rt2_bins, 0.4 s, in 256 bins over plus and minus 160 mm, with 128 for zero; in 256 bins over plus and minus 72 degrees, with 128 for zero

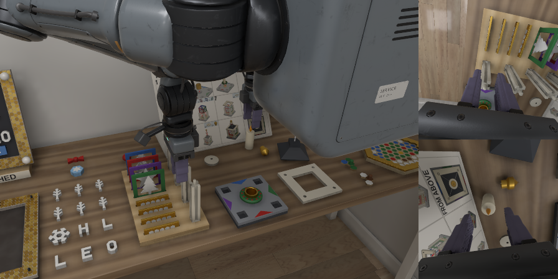R 550 -151 117, 0 0 -100, -100 6 0, 55. L 283 205 189, 0 0 -100, 100 -5 0, 26. Base. Camera -377 420 749, 76 -34 -55, -40 -92 2

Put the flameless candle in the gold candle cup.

0 128 128 120 128 128 128 106 128 128 128 128 128 128 185 128 128 128
